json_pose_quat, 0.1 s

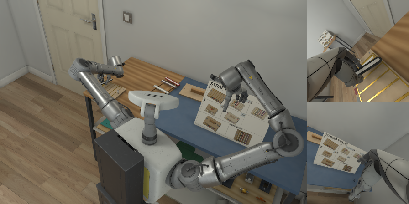R 482 -119 404, -1 0 -100, 100 -5 -1, 104, tips 9 -10 133, 25 112 135, 7 113 135, -11 113 131. L 356 803 77, -14 -1 -99, 18 -98 -2, 24, tips 15 -31 134, 26 -72 136, 7 -70 135, -10 -43 69. Base. Camera -507 -574 1258, 54 54 -65, 73 -68 4
{"right": {"position": [0.482, -0.119, 0.404], "rotation": [0.003, -0.726, -0.688, 0.003], "gripper": 0.104, "thumb": [0.009, -0.010, 0.133], "index": [0.025, 0.112, 0.135], "middle": [0.007, 0.113, 0.135], "ring": [-0.011, 0.113, 0.131]}, "left": {"position": [0.356, 0.803, 0.077], "rotation": [0.002, -0.993, -0.089, 0.071], "gripper": 0.024, "thumb": [0.015, -0.031, 0.134], "index": [0.026, -0.072, 0.136], "middle": [0.007, -0.070, 0.135], "ring": [-0.010, -0.043, 0.069]}, "base": [0.000, 0.000, 0.000]}

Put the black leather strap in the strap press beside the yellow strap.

{"left": {"position": [0.343, 0.816, 0.048], "rotation": [0.003, -0.988, -0.133, 0.080], "gripper": 0.021, "thumb": [0.016, -0.033, 0.134], "index": [0.025, -0.071, 0.135], "middle": [0.007, -0.068, 0.135], "ring": [-0.010, -0.043, 0.070]}}
